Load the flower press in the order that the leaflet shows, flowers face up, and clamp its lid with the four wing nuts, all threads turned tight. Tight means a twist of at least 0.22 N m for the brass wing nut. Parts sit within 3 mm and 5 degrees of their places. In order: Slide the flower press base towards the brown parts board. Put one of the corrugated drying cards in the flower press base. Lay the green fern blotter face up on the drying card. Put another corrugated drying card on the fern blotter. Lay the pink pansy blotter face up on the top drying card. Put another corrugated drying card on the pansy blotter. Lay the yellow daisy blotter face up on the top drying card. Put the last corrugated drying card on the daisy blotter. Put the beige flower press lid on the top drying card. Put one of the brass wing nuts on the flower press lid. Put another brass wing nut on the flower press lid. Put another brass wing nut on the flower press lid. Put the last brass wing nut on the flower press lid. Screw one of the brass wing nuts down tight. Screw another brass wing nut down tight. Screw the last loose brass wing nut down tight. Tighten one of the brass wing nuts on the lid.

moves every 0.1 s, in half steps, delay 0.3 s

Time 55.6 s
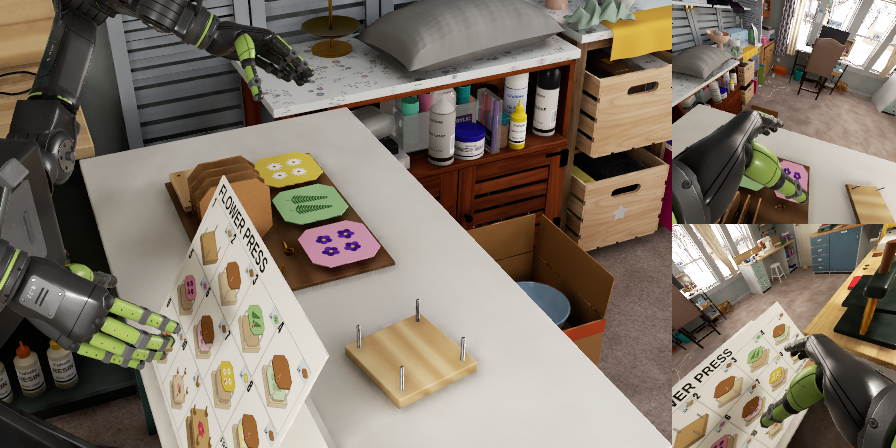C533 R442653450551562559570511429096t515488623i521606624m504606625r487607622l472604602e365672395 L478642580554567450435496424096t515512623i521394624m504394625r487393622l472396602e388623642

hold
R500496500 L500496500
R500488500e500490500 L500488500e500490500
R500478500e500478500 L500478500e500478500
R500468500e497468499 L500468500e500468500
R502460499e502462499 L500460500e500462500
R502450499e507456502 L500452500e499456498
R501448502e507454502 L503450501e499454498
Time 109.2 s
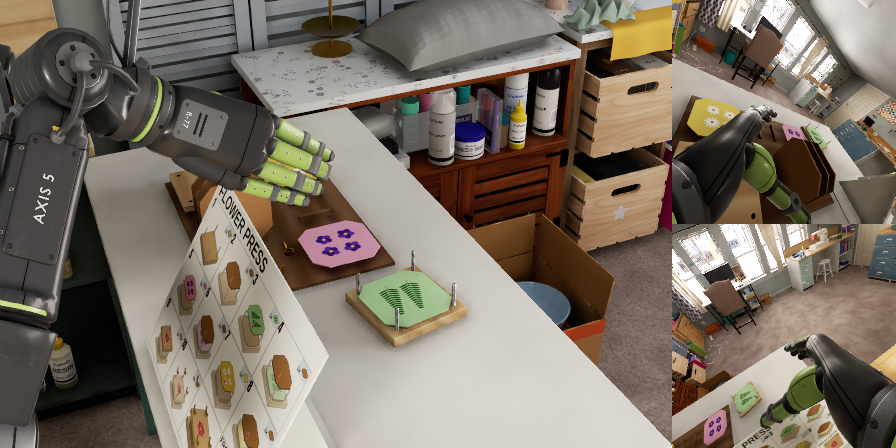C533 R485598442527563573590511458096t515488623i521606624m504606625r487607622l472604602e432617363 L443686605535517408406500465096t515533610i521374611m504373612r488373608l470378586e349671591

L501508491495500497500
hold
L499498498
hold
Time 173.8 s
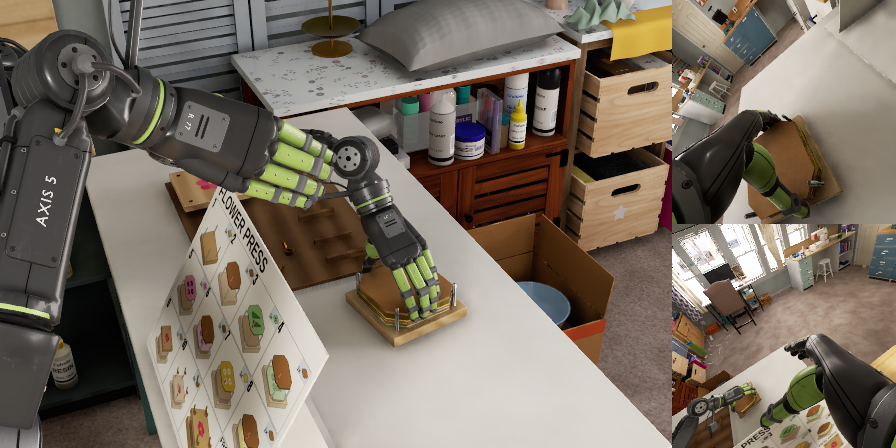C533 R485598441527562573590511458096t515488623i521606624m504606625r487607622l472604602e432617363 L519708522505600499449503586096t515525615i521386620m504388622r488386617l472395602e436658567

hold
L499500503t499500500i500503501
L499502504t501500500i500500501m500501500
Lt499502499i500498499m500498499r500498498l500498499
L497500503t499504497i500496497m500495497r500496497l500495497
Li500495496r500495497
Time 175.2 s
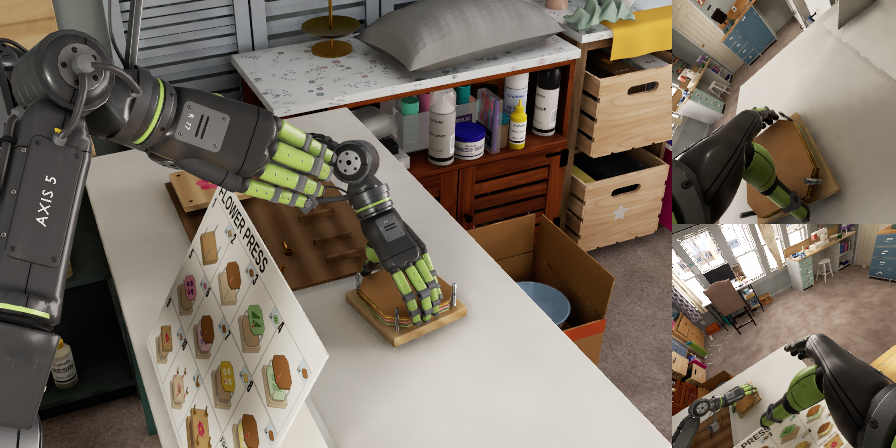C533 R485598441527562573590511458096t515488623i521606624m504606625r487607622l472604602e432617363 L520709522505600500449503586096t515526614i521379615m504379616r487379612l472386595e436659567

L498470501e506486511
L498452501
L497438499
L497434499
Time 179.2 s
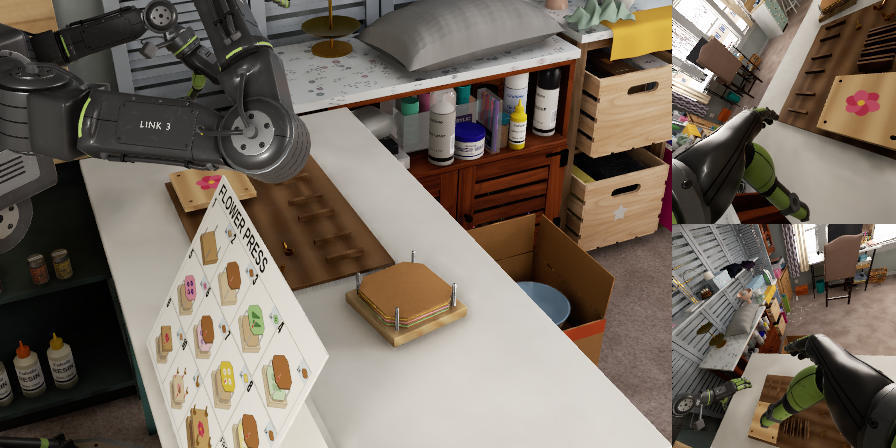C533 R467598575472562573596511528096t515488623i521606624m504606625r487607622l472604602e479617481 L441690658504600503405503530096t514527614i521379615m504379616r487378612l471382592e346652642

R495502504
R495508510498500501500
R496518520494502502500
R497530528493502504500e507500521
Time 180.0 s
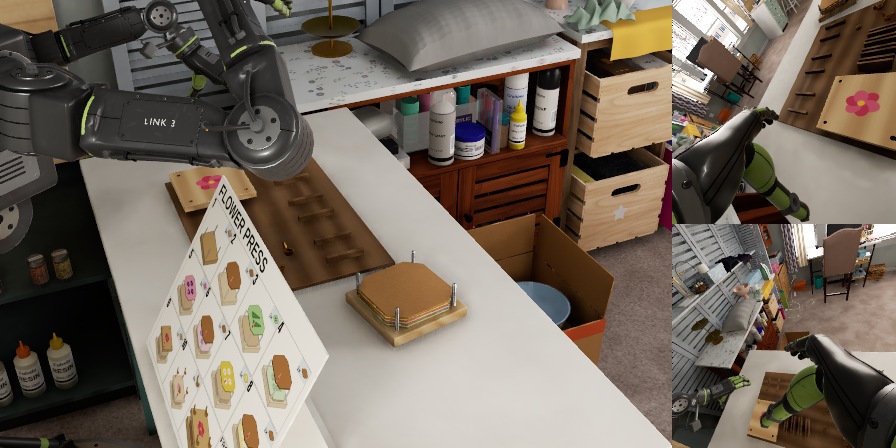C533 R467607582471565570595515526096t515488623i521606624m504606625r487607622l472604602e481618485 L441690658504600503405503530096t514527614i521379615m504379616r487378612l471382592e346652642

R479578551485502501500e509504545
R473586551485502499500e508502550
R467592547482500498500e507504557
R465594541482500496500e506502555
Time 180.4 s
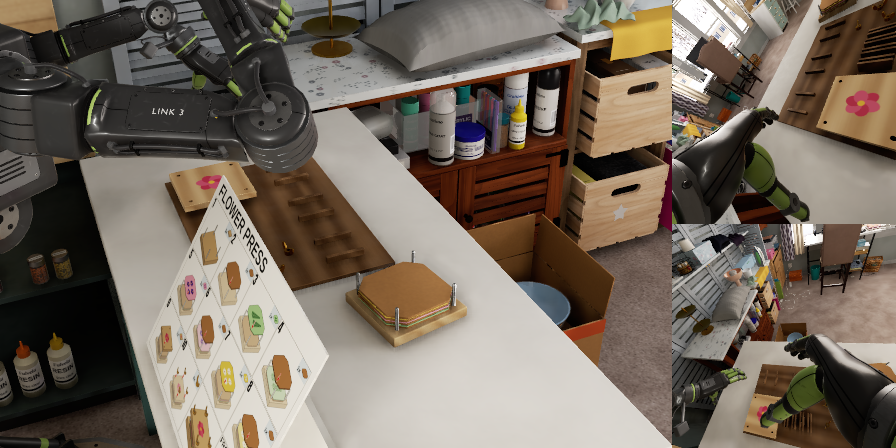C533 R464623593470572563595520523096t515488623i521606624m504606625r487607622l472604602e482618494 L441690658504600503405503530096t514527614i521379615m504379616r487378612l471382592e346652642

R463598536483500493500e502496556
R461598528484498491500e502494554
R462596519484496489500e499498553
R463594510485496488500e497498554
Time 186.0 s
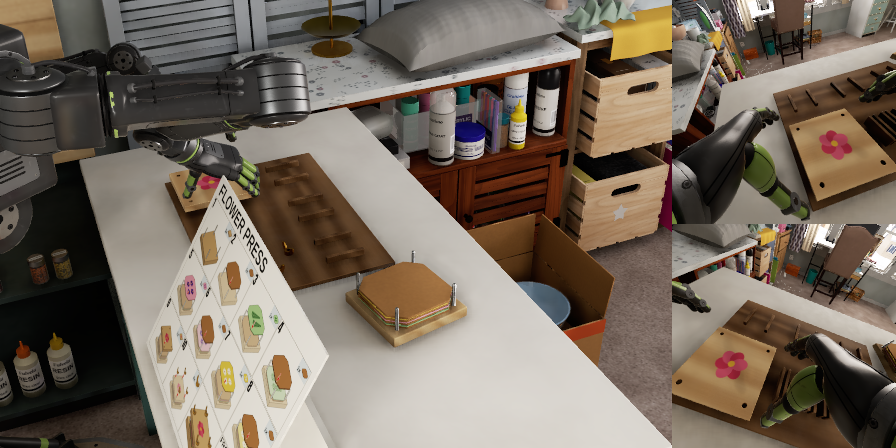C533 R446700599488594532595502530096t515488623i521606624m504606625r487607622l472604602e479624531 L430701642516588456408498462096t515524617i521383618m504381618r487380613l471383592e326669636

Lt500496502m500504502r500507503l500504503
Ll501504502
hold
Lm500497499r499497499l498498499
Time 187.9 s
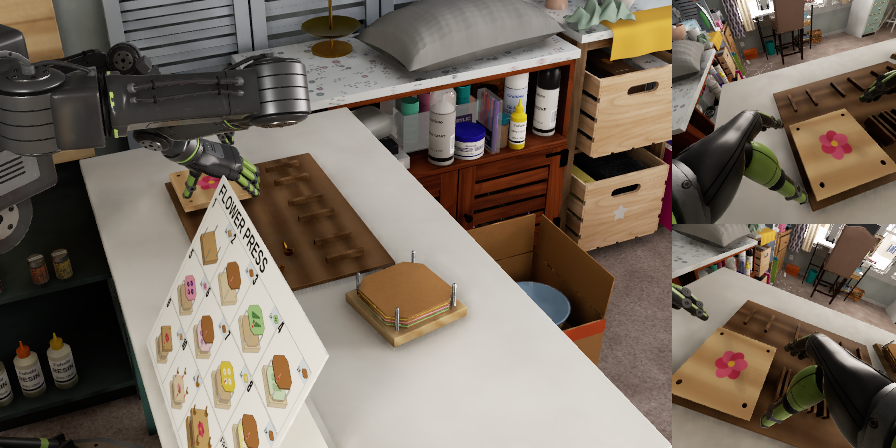C533 R446700599488594532595502530096t515488623i521606624m504606625r487607622l472604602e479624531 L430701642516588456408498462096t515512623i521396625m504382621r485381617l467391599e326669636

Rm501513495r498512493l497504498 Lm500497498r500497498l499498498
Rm500513494r498512493 Lm500497498r500497498l500499499
Rm500513493r499512492l498504497 Lm500497498r499497498l500499499
Rm500511493r499511491l499504497 Lm500497498r499497498l500499499
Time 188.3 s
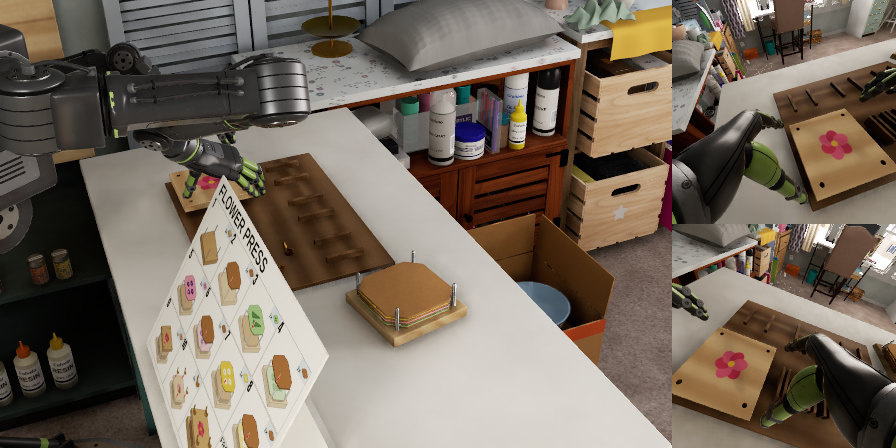C533 R446700599488594532595502530096t515488623i521606624m505623620r484623615l468606601e479624531 L430701642516588456408498462096t515512623i521396625m504378619r485377614l466388597e326669636

Rm500508495r499511491l499504497 Lm500497498r500497498l499499499
Rm500506497r499510490l499504497 Lm500497498r500497498
Rm500504498l499503497 Lm500497498r500497498l500499499
Rm500504498r500504495l499503497 Lm500497498r500497498l500499499
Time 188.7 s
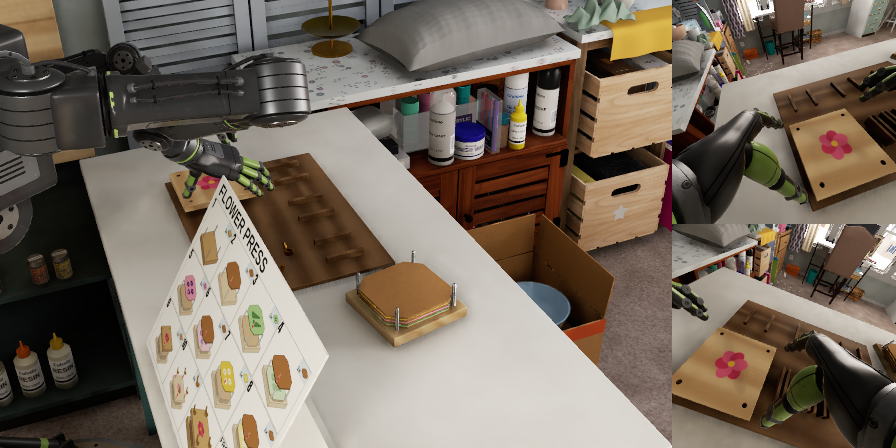C533 R446700599488594532595502530096t515488623i521606624m504639611r483642602l466612597e479624531 L430701642516588456408498462096t515512623i521396625m504374617r484373612l467392600e326669636

Rm500504498l499503497 Lm500497498r500497498l500499499
Rm500504498 Lr500497498l500499499
R500502500m500504498r499502497 L499502498r499497498l500499499
R500508500m500504497l499503497e499516496 L499508498r499497498l500499499
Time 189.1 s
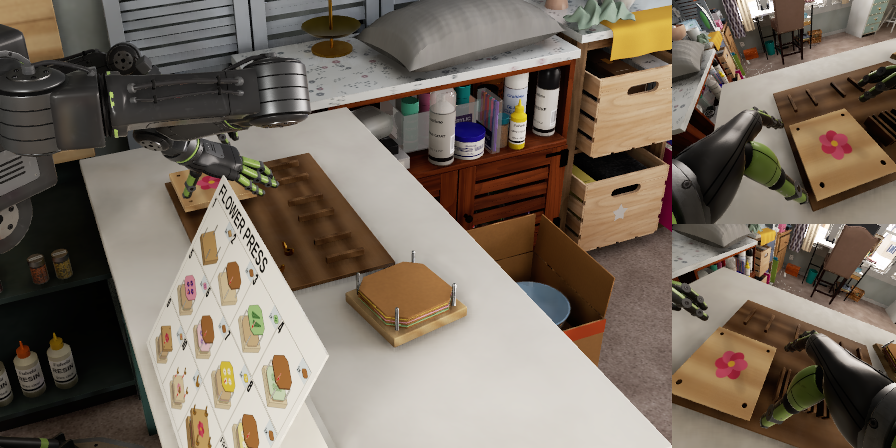C533 R446700599488594532595502530096t515488623i521606624m504644609r483645597l466613596e479624531 L430701642516588456408498462096t515512623i521396625m504370614r484370609l468394601e326669636

R503520501m500504496l499503497e499528492 L501518497r500497498l499499499
R504532501m500504496r500503496e497534492 L503528497r500497498l499499499
R503538503m500503497r500503496l499503497e494534500 L503532495r500497498l499499499
R502534506m500502498l499503497 L502530493500498500500r500497498l500499499
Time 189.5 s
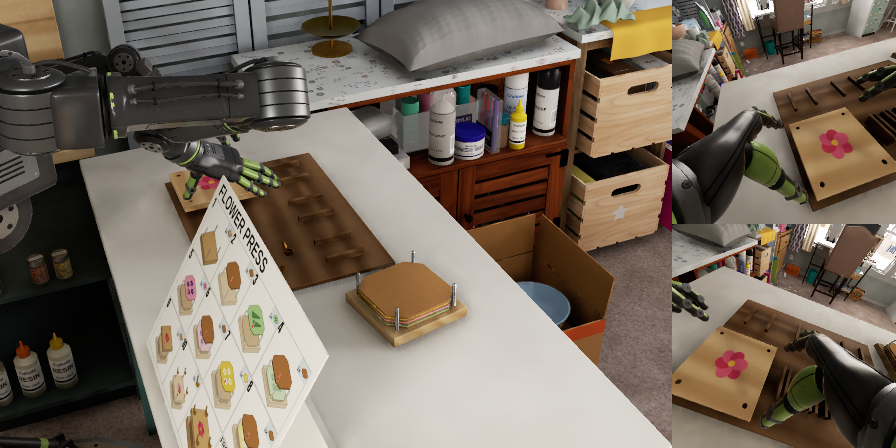C533 R446703599488594532596502530096t515487623i521606624m504650605r482645597l465615595e479627530 L430703642516588456408498462096t515512623i521396625m504369614r483366607l469397603e326669635

R498526507 L501522491r500497498l500499499
R494516508500502500500m500501499l499503497 L502512487r500497498l500499499
R493508511l499503497 L504504486r500497497l500499499
R494502513l499503497 L504500486l500499500
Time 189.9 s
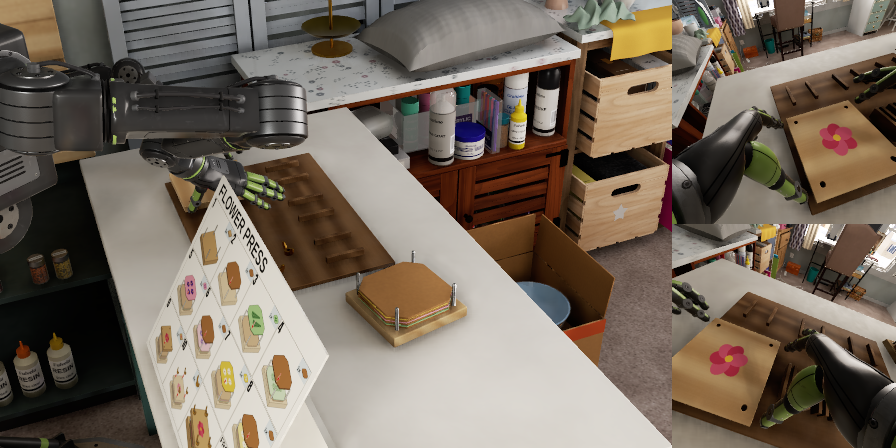C533 R447710601488594532595502530096t515487623i521606624m504653602r482647595l465616593e478633531 L431709641516588456408498461096t515512623i521396625m504369614r483362604l469399604e327672633

R494498513l499503497 L504498486500498500500r500498498
R494496513l499503497 L503498484r499498497
R494498513l499503496 L503498484t503500500r499498497
R494498513l499503496 L503500484r499498497l500499499
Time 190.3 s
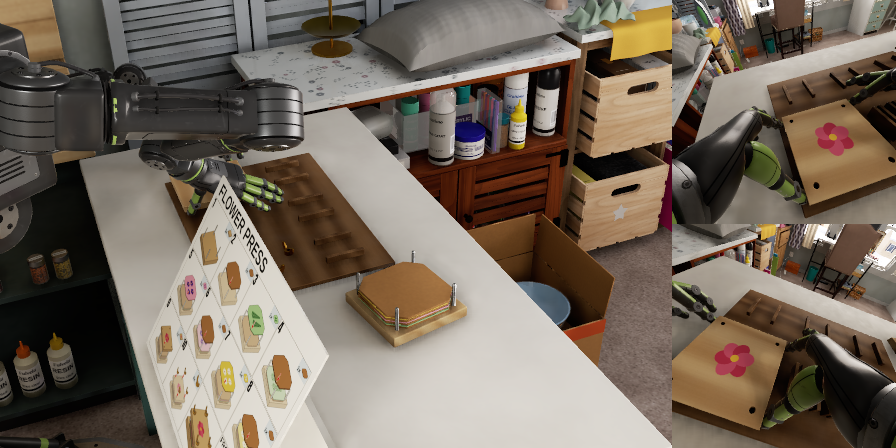C533 R446712603489594532596502529096t512487623i520606624m504653601r482647595l464619590e477635533 L432710639517588456408498460096t512513623i520396625m504369614r483359601l469400605e327673632

Rt506501501l499503496 L503500484i502499500r500499500
Lr500501501
L504500486t505500501r501500500l499498499
hold
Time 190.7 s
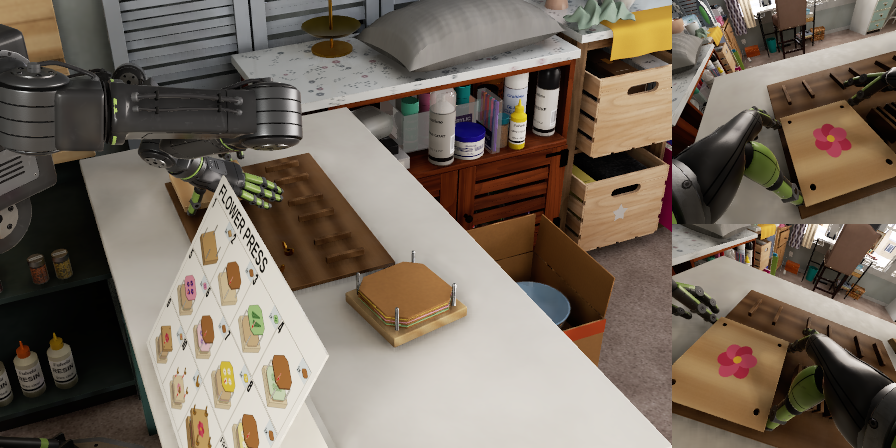C533 R446712604489594531596502528096t508487622i517606624m504653601r482647595l463621588e476635534 L432710638517589457409498459096t509513622i517395624m504369614r482356598l469399604e327673632

hold
R494492508 L504494486
R494482508 L504486486
R496468508e502480506 L504470488
R498454507e505470503 L504458488
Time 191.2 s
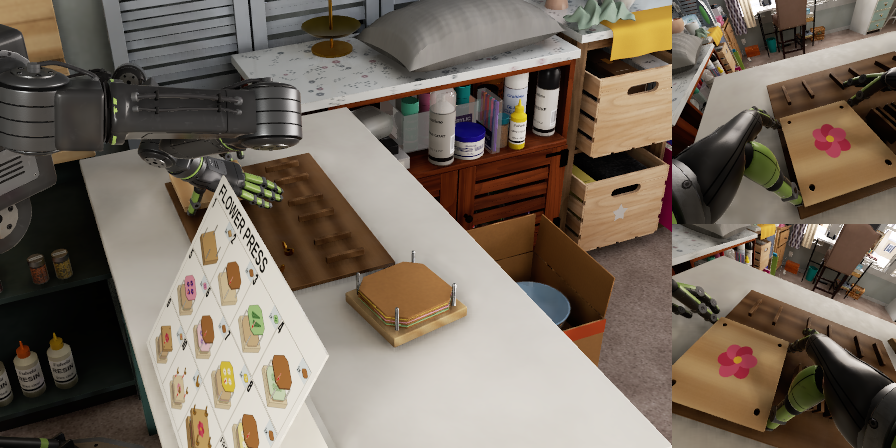C533 R446711604489594531596502528096t509488622i517606624m504653601r482647595l463622587e476635534 L432710638517589457409497459096t508512622i517395624m504369614r483356598l468397603e328673632

R510448509503496501500e509466490 L513452489499498498500
R528452514502494499500e514466478 L527454493499494498500
R553462518502488499500e516466465 L547464495497492499500
R572470524503484501500e516464459 L563472498497488499500
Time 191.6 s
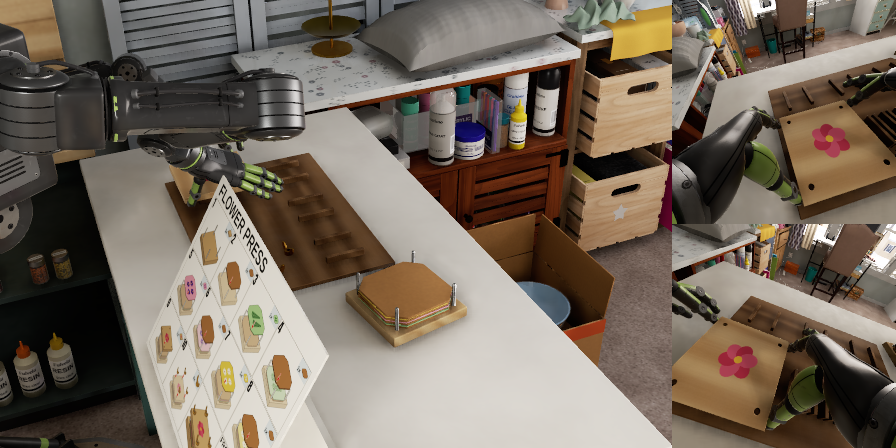C533 R448703605489594531596502529096t508488622i517607624m504653602r482647595l463622587e478630533 L434701638518589457409498458096t508512622i517394624m504369614r483356598l468397603e328671634

R585476526503482501500e514468455 L571478497499484498500
R590478529503482501500e511472463 L575480498499484498500
R590478529502482499500e507472472 L578480499499484498500
R588478529502480499500e504474482 L578482499499484498500
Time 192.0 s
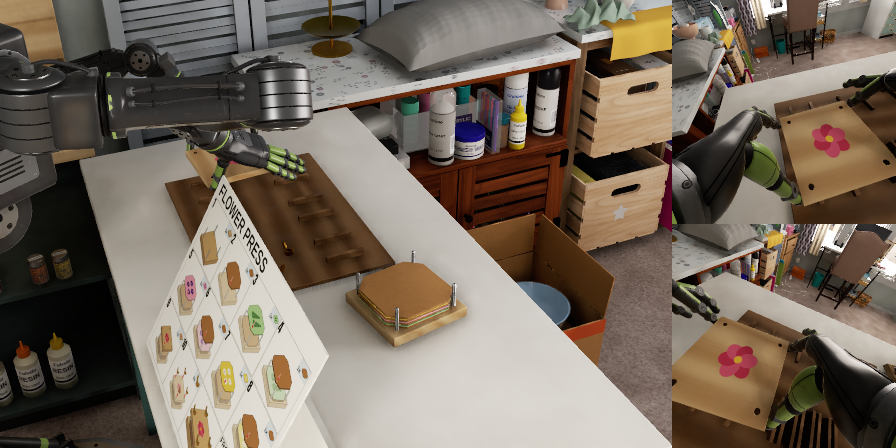C533 R465698608485594530592502539096t508488622i518607624m504653602r482647595l463622587e481622524 L447696640522588459414497449096t508511622i517394624m504369614r483356598l468397603e339668633

R589478531502480499500e502478493 L576480500501484497500
R586480530503482501500e499482503 L575480498501482497500
R577480529503482501500e498482511 L571482497501484497500
R564480527502484499500e496482518 L562482496501488497500
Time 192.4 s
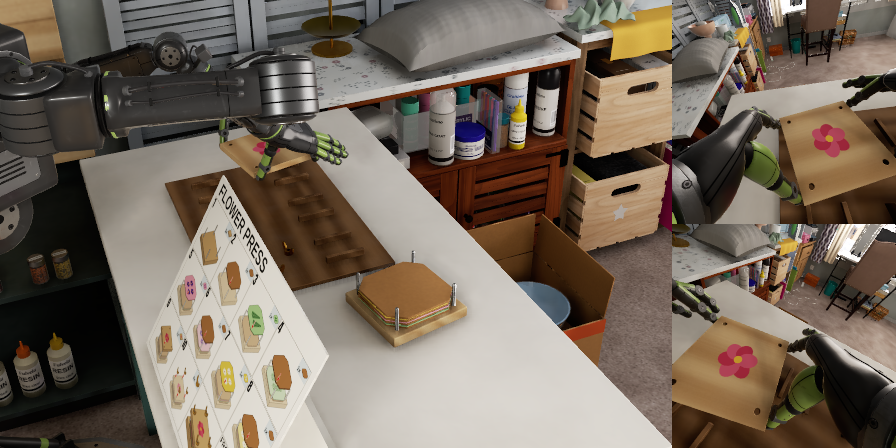C533 R482696613482594528587502550096t508488622i518606624m504653602r482647595l463622587e483617519 L461694642526588461420497439096t509511623i517394624m504369614r483356598l468397603e354663631

R543482521502490499500e496488518 L543486496501490497500
R522486516504494499500e497494516 L527488493
R504490511 L515490493499498498500
R494492508503498501500r500501499l498503496
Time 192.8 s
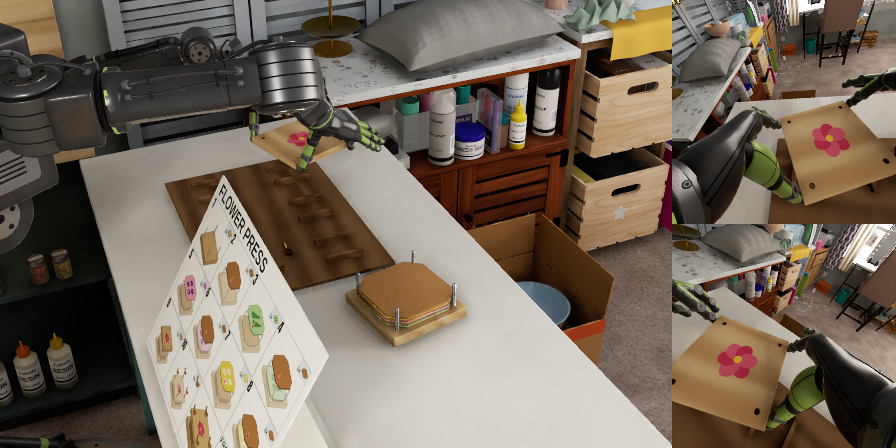C533 R499693617479594526581502559096t508488622i518606624m504653602r482647595l463622587e482614521 L474692644530589465428497431096t509511623i517394624m504369614r483356598l468397603e365657627

R490494508
hold
hold
Rr500499501 B498495498
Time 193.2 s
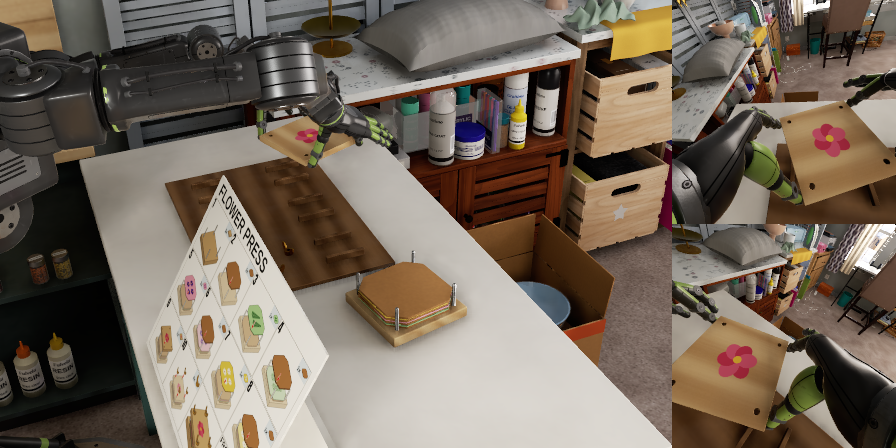C533 R500693617479594526580502559096t509488622i518606624m504653602r482648594l461624584e482613522 L475691644530589465428497430096t509511623i517394624m504369614r483356598l468397603e367656626

B494487495
B489477492
B484468489
B480460486
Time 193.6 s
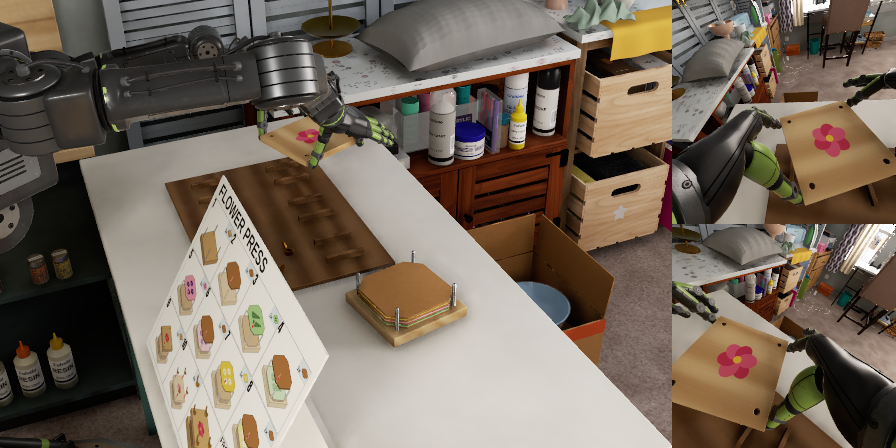C533 R501693615479594526581502559096t509488622i518606624m504653602r482647595l461625583e483613518 L476692642530588464428497431096t509511623i517394624m504369614r483356598l468397603e369656623

B477453484
B475448482
B473445481
B472444480
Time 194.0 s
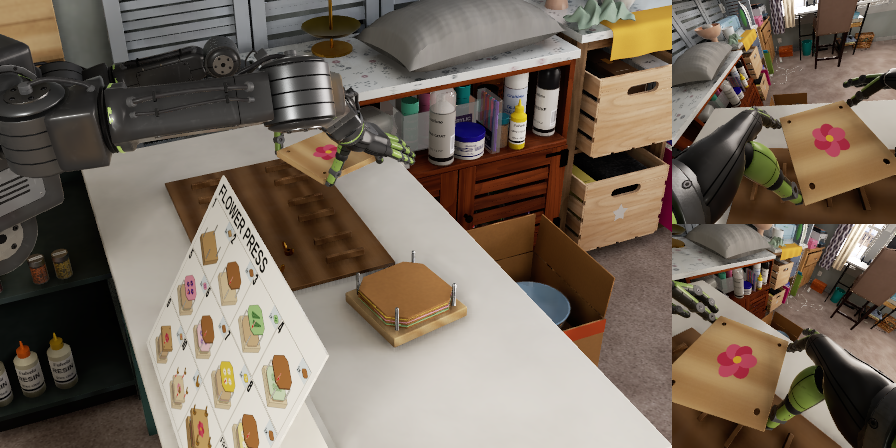C533 R514693587480594527584501555096t509488622i518606624m504653602r482647595l461625583e490613496 L490691616528589463425497434096t509511623i517394624m504369614r483356598l468397603e380656606

L501494489 B471443480
B472444480
B474448482
B476453483
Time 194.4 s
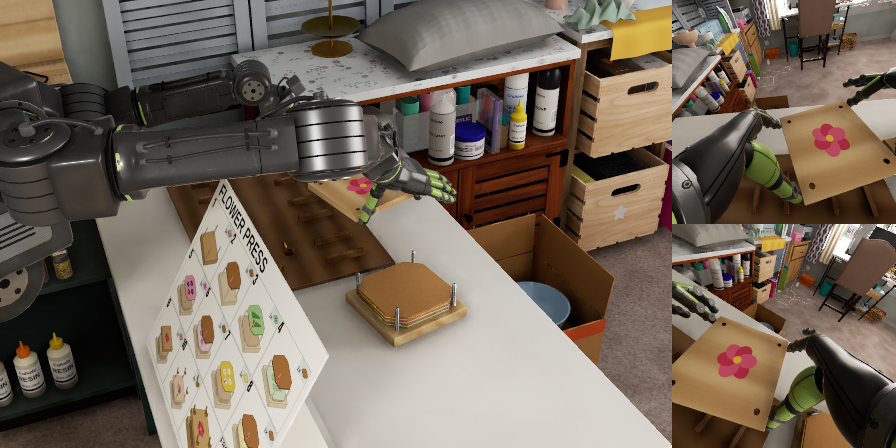C533 R528693553482594529587501550096t509488622i518606624m504653602r482647595l461625583e498613464 L506691582526589462421497439096t509511623i517394624m504369614r483356598l468397603e395656580

B479458485
B483465488
B488474491
B492484494
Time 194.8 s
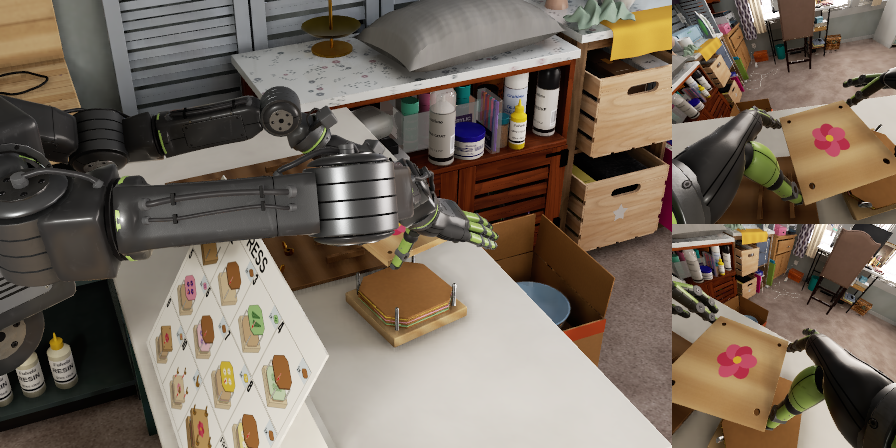C533 R538693524483594530589501546096t508488622i518606624m504653602r482647595l461625583e504613436 L517691554524589461418497443096t509511623i517394624m504369614r483356598l468397603e406656556

B497493497
hold
hold
hold
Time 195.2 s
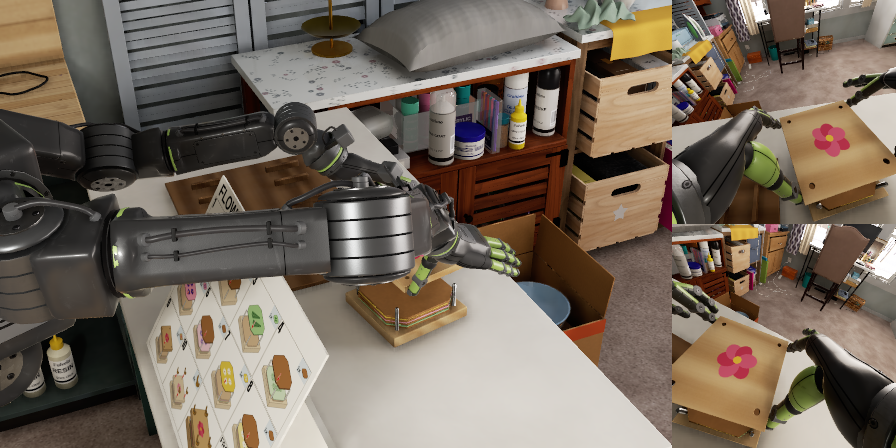C533 R540693515484594530590501544096t508488622i518606624m504653602r482647595l461625583e506613425 L520691546524589460417497444096t509511623i517394624m504369614r483356598l468397603e411656547

hold
hold
hold
hold
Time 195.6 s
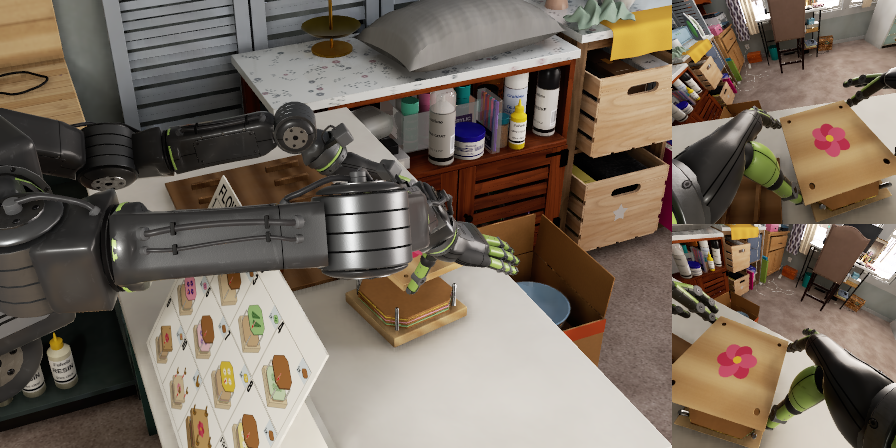C533 R540693516484594530590501544096t508488622i518606624m504653602r482647595l461625583e506613425 L520691547524589460417497444096t509511623i517394624m504369614r483356598l468397603e411656548

hold
R491498510 L501500491
R494504508 L504506488e507492496
R496510506502498499500 L506510485e508490497
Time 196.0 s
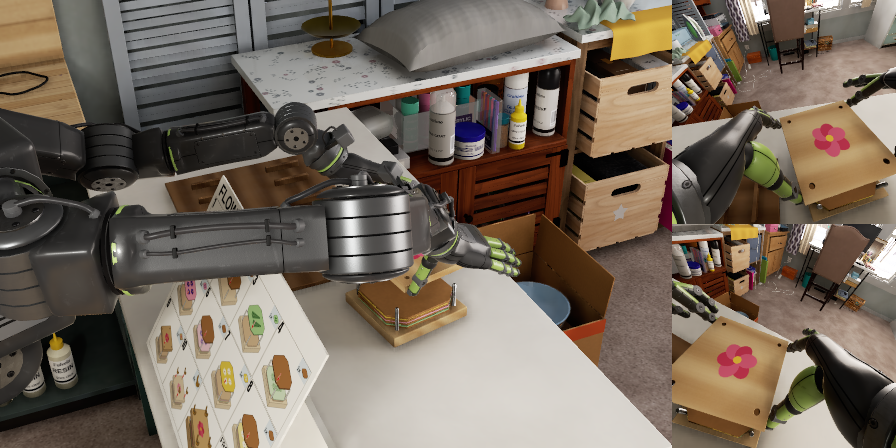C533 R540693516484594530590501544096t508488622i518606624m504653602r482647595l461625583e506613425 L520691546524589460417497444096t509511623i517394624m504369614r483356598l468397603e411656547

R498512507 L506512487499500496500e509494495
R496510508 L506512487e508496493
R494506508 L505508490e508494493
R492502509 Le509494495
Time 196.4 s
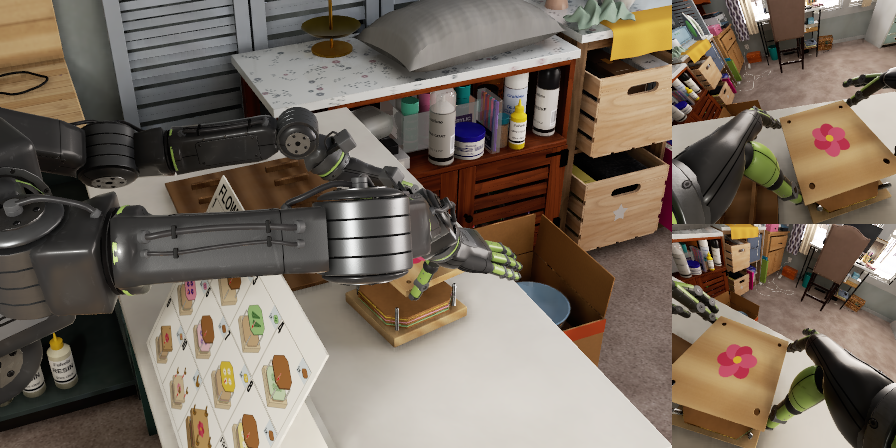C533 R541696515484594530589501545096t509488622i518606624m504653602r482647595l461625583e506615425 L521694546524589460417497444096t509511623i517394624m504369614r483356598l468397603e411655548

hold
R490494508 L501494489
hold
hold
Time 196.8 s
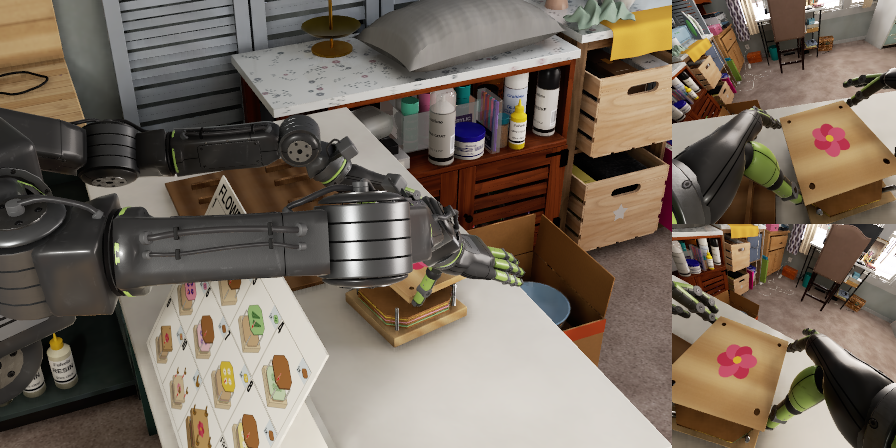C533 R542698515484594530589501545096t509488622i518606624m504653602r482647595l461625583e506616426 L522696546525588460418497444096t509511623i517394624m504369614r483356598l468397603e412655548

R487494506 L497496486
R484496503 L493496485
R482496502 L492498484
R482496502500500500500 L492498484
R480496503 L490498482
R480496503 L490500482497502499500
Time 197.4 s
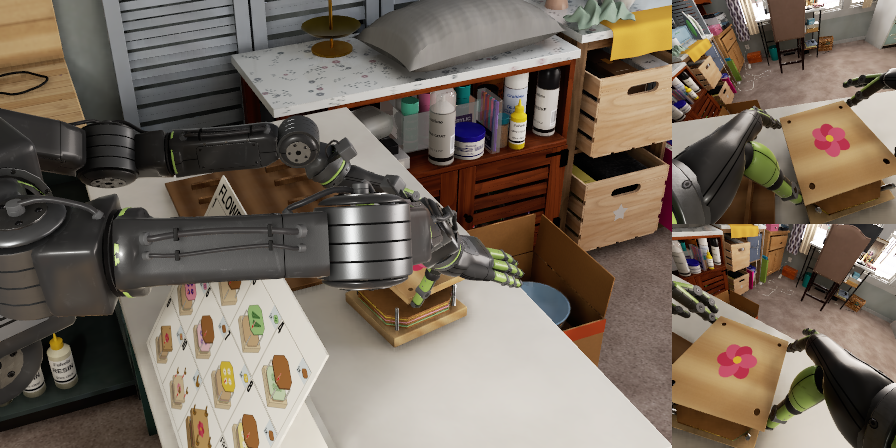C533 R541698514484594530589501545096t509488622i518606624m504653602r482647595l461625583e506617425 L521697545525588460418498443096t509512623i517394624m504369614r483356598l468397603e410656548

R482496502 L492500482
R482498502 L492498484
R482498502501500502500 L492498484
R482498502 L492500484497502499500
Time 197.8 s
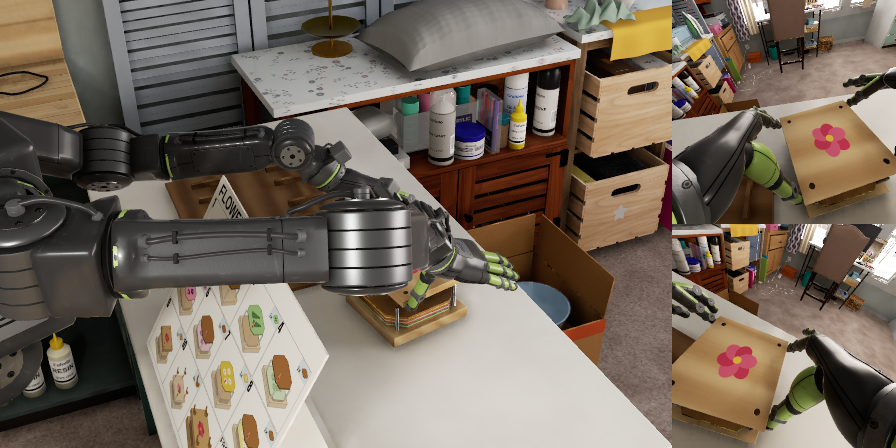C533 R539699513485594529590501544096t508488622i518606624m504653602r482647595l461625583e506617423 L518697544525588460417497444096t509511623i517394624m504369614r483356598l468397603e408658549

R482498502 L492500484
R482500502 L492502484497502499500
R484502503 L495504485
R487504506 L497506486
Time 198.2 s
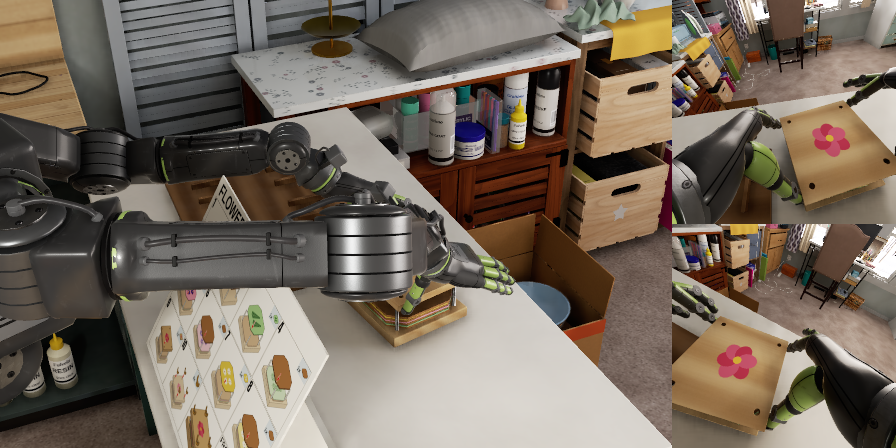C533 R537699512484595529590501544096t508488622i518606624m504653602r482647595l461625583e506617422 L517698543524588459417497444096t509511623i517394624m504369614r483356598l468397603e407659549

R488506508 L501506489
R489506510 L501506489
R491504510 L501506489
R490504508500498500500 L501506489
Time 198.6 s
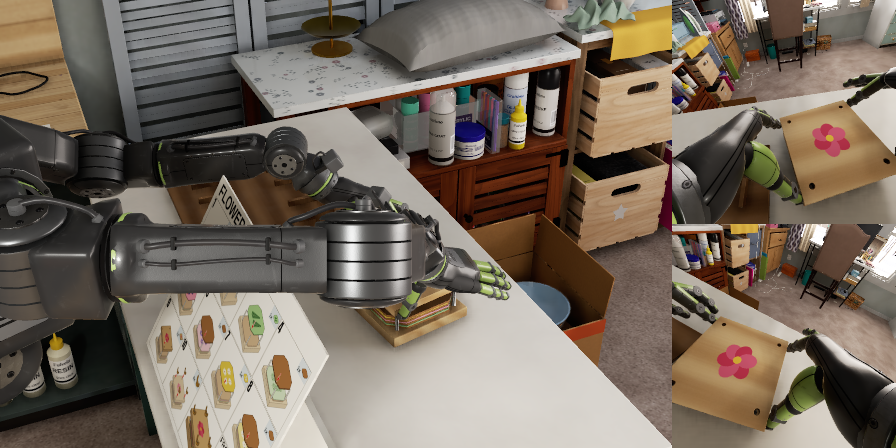C533 R536701511484595529590502544096t508488622i518606624m504653602r482647595l461625583e506619421 L516700542524588459417497444096t509511623i517394624m504369614r483356598l468397603e406661549

R490506508 L501506489
R491506510 L501506489
R491504510 L501504489
R490504508 L501504489
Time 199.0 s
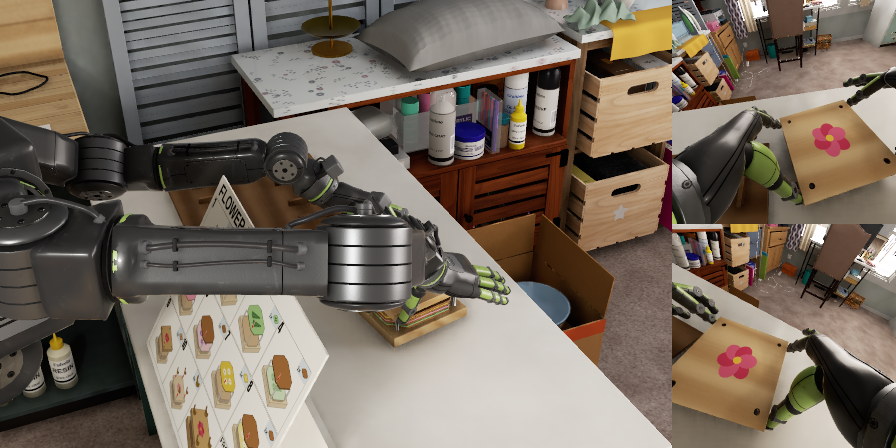C533 R536703511484595528590502544096t509488622i518606624m504653602r482647595l461625583e506620422 L516702542524588459417497444096t509511623i517394624m504369614r483356598l468397603e406661548

R490504508 L501504489
R491502510 L501502489
R491500510 L501500489
hold
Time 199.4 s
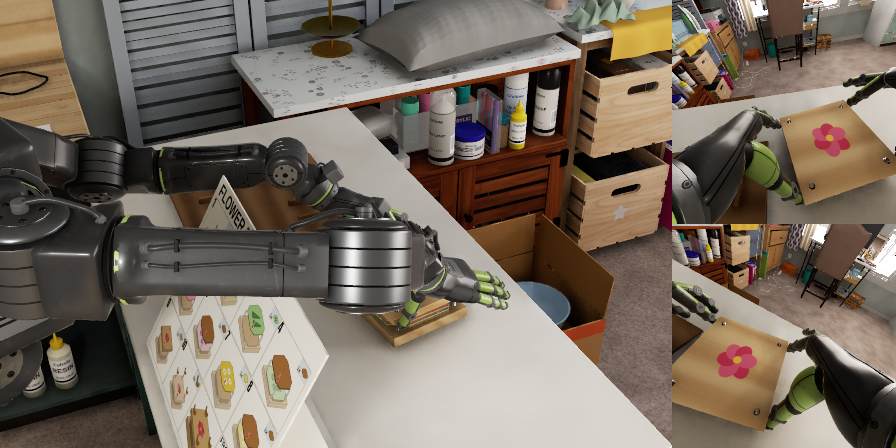C533 R536706511484595528590502544096t509488622i518606624m504653602r482647595l461625583e506622422 L516705542524588459417497444096t509511623i517394624m504369614r483356598l468397603e406662548

hold
R492496507t506500500r500498502e500496513 L499496492t504501500i502501500l500499499
R492496503t502500500i501500500r500499501 L497496497t502500500i501500500l500499500
R497492497t500499500i499500500r500501499 L494492502t500501500i500501500l500500501
